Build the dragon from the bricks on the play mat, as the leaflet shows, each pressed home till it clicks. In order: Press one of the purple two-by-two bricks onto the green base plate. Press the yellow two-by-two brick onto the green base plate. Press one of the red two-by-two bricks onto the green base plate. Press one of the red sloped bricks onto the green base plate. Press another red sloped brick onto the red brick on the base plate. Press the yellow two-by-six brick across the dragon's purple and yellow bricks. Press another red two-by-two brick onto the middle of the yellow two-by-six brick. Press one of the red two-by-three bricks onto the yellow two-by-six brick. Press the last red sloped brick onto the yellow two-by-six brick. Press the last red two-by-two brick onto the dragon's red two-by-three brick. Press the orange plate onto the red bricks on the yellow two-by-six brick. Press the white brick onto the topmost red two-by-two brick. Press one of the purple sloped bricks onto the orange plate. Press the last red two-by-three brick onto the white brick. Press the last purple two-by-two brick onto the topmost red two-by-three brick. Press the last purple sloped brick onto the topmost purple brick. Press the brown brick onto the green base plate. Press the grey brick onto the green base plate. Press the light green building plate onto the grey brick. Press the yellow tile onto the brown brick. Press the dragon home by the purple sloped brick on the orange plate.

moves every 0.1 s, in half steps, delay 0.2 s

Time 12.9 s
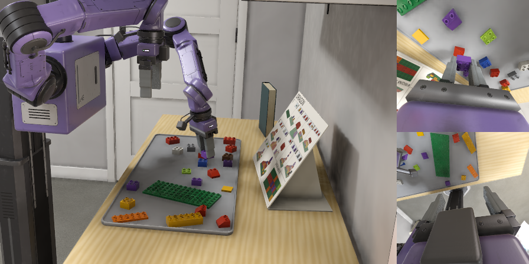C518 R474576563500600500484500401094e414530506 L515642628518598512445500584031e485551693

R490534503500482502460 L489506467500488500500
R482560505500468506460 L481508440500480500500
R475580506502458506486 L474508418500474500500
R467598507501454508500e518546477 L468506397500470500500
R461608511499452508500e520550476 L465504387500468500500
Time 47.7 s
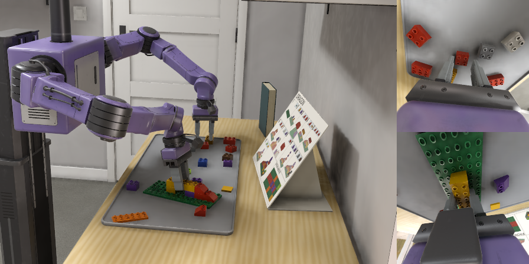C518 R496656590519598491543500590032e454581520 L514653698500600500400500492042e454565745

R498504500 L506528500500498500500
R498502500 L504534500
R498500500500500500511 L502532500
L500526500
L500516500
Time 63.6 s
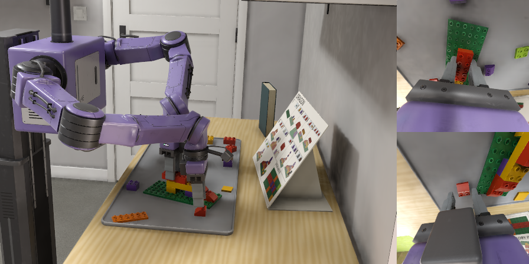C518 R509653559510599499511500599042e441582506 L489649593500600500543500590031e486561670

hold
R502502498500500500500 L500524502
hold
hold
R504502498
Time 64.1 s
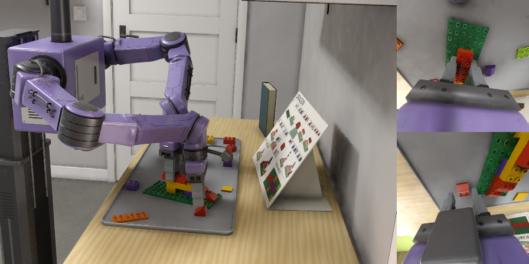C518 R509653560510599499511500599042e441582506 L489649593500600500543500590031e486561670

R506508498 L500518502
R508518499 L500512502
R508530499 L500506500
R506536500
R504536500 L500504500500500500511
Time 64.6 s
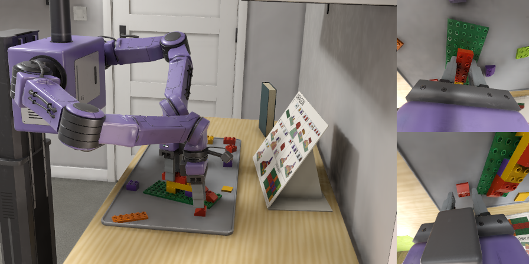C518 R509654559510599499511500599042e441583506 L489649593500600500543500590031e486561670

R502528500
R502520500 L500502500
hold
R500502500500500500460 L498486502
R498498500500500500460 L498470502
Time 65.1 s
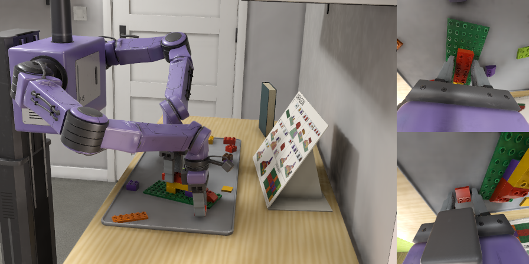C518 R510660559510599499511500599042e442585507 L489650593500600500543500590042e486561670

R498498500500500500490e498504500 L505450512500496500500
R500498500500500500490e496510500 L518436531500488500500
R500498500500500500490e498506500 L531434559500480500500
R500496500 L545444588502470500500
R500492502 L554460609502464502500
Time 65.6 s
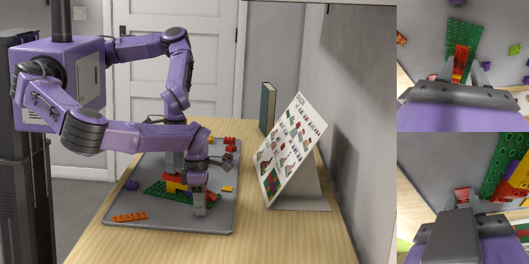C518 R510660559510599499511500599031e442585507 L490642596501600500540500592042e486557673

R500488502 L559476619502460502500
R500484500500504500500 L561488621500458502500
R500482500500514500500 L561496621500458500500
R500480500500526500500 L563502621500458500500
R500478502500536500500 L561506621502458500500
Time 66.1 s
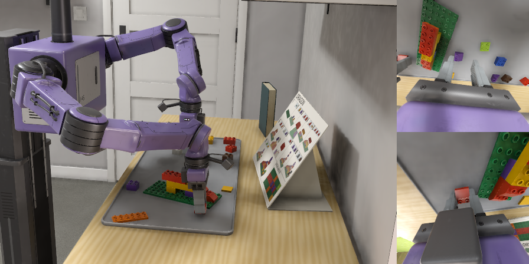C518 R510658559510599499512500599031e442585507 L501635618500600500515500599042e485552693

R498478502500544500500 L560510623502458500500
R500478502500548500500e508490505 L560514623502458500500
R498480502500550500500 L563516621502458500500
R498480502500550500500 L561518621502458500500
R498480502500552500500 L561520621502458500500
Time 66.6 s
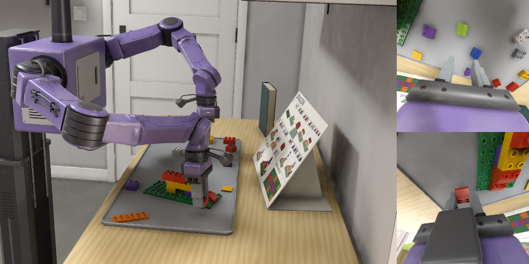C518 R510654560510599496539500592031e443582507 L514636643500600500485500599042e480552712

R498480504500552500500 L561522621500458498500
R498480506500550500500e509490507 L561528621500458500500
R497480508500550500500 L561532619500458500500
R497482508500550502500 L557536615502458500500
R497482508500550502500 L556538609502458498500
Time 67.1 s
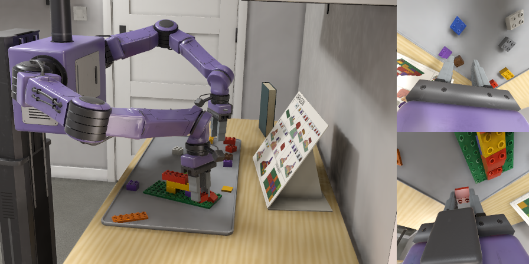C518 R509650560508599493569500573031e444579508 L527641667500600499457500590042e474556724

R497482508500550500500 L549542596502458498500
R497482510500550500500 L540544577502458498500
R497482512500552500500e513484511 L528542556500464500500
R497484512500552500500e511490511 L515536533500470500500
R497484512500552500500 L509526517500480500500
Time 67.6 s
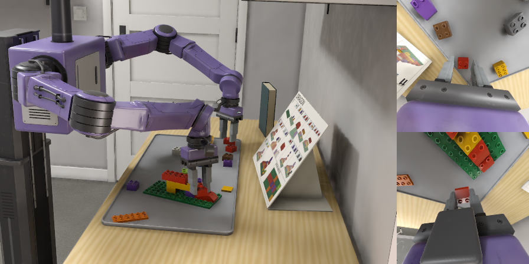C518 R509646562505599491590500544031e446576510 L537649687500600500432500573042e472561729

R497484514500550500500 L504514506
R495486516500550500500
R495486516500550500500 L500502500500498498500
R495486516500550500500
R495488516500550502500e509486511
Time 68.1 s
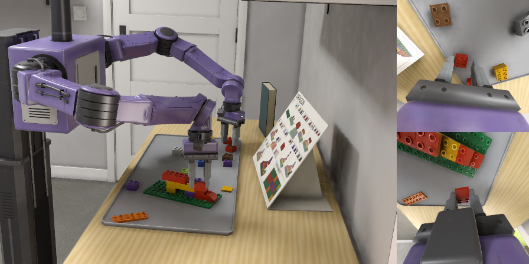C518 R508643565501599490600500509031e449573512 L538654691499600500424500565042e473563728

R495488518500550500500e509488511
R495490518500552500500
R497490518500552500500
R496490520500550500500
R494490520500550500500
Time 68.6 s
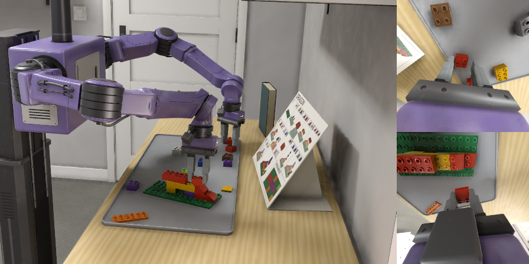C518 R507641568498599490597500477031e451569515 L538654691500600500424500565042e472564729

R494492520500550500500e509486513
R494492520500550500500e509488513
R494494520500550502500e509490513
R496494522500550500500e509490513
R496496522500552500500
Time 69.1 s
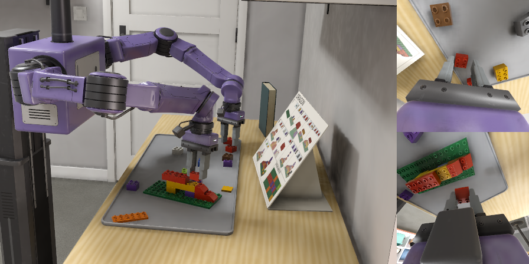C518 R506639572495599491583500444031e453566517 L538654691500600500424500565042e472564729

R496496522500552500500
R494496520502550500500
R494496522502550500500
R494496522502550500500
R496498522500550500500e505490510
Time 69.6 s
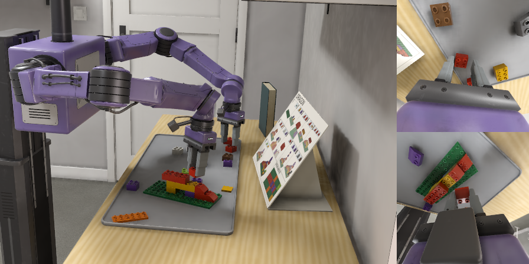C518 R505638577491599494554500416031e455563520 L538654691500600500424500565042e472564729

R496500522500550500500e505492510
R496502522500550500500e505492510
R496502522500552500500e505490510
R496504522500552500500e505492510
R496506522500550500500e505492510
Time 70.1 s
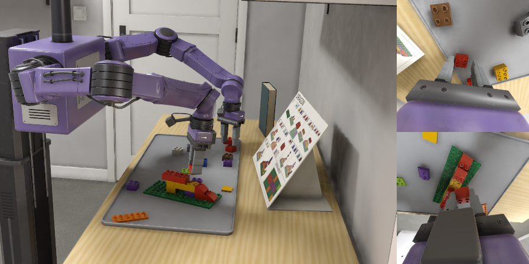C518 R504638581490599498521500402031e456560522 L538654691500600500424500565042e472564729

R497506516500542500500e504496506
R497504510e502496504
hold
hold
hold
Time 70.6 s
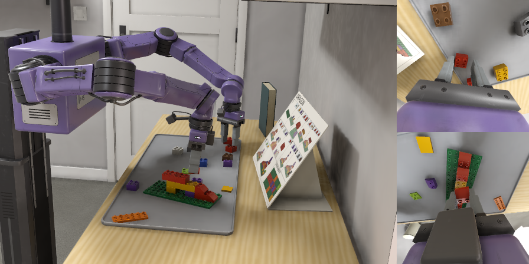C518 R504639585490599501492500400031e457559524 L538654691500600500424500565042e472564729

R500504504500516500500
R499508508500532500500
R499510508500546500500
R500510506500548500500e500498500
R500508504500542500500
R500508502500532500500
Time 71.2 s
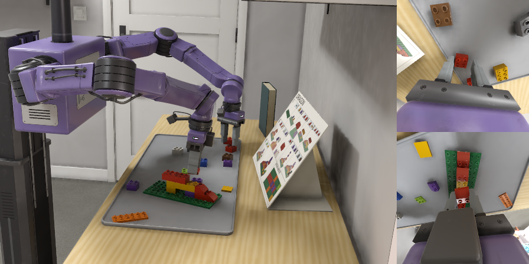C518 R504640586490599502478500402031e457558525 L538654691500600500424500565042e472564729

R500504500500520500500
R498502500
hold
hold
R500500500
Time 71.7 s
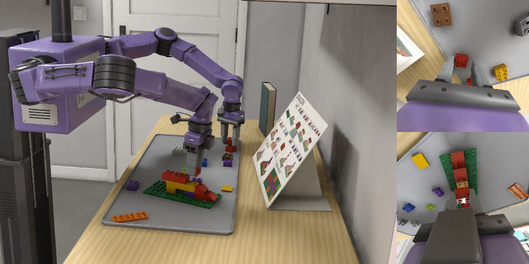C518 R504641586491599504458500409031e457557525 L538654691500600500424500565042e472564729

hold
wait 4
R498514500
R494526502
R494536502
R494534502
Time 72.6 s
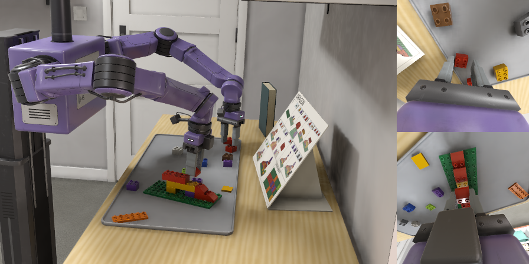C518 R504642586491599504457500409031e457558525 L538654691500600500424500565042e472564729

R496526502
R498518502
hold
R500506502
R500510502
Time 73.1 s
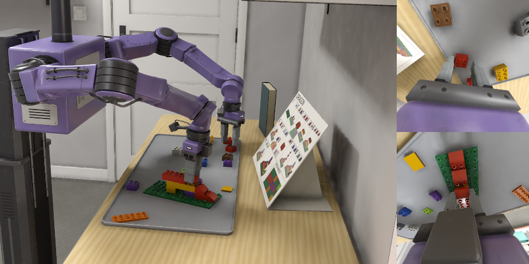C518 R503648586491599504457500409031e458560525 L538654691500600500424500565042e472564729

R498516500
R498522500e502518498
R498524500
R498522500
hold
